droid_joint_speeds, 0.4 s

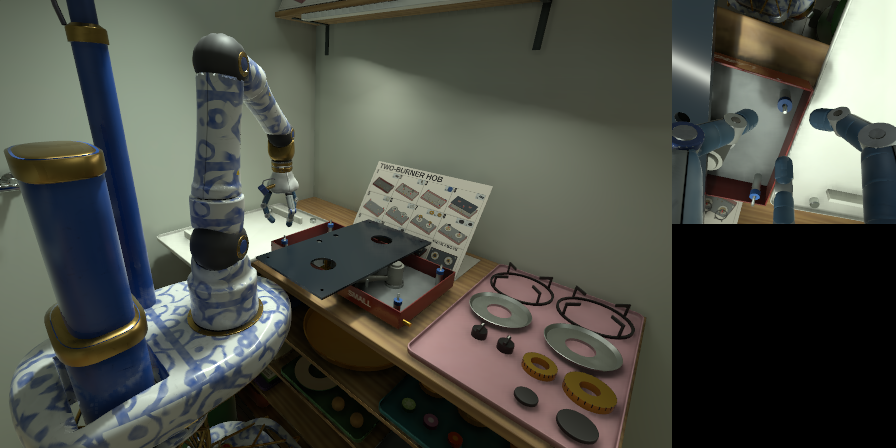R joints -30 4 1 122 -1 53 -45, 359 179 141, 2 0 -100, 23 97 0, 52, tips 0 -34 146, 30 17 147, -29 17 146. Torso joints 478. Base. Camera -229 -592 527, 67 63 -38, 70 -72 4

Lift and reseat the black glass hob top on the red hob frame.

[0.00, 0.00, 0.00, 0.00, 0.00, 0.00, 0.00, 0.63, 0.000, 0.000, 0.000, 0.000, 0.000, 0.000, 0.000, 0.000, 0.000, 0.000, 0.000, -0.017, 0.000]
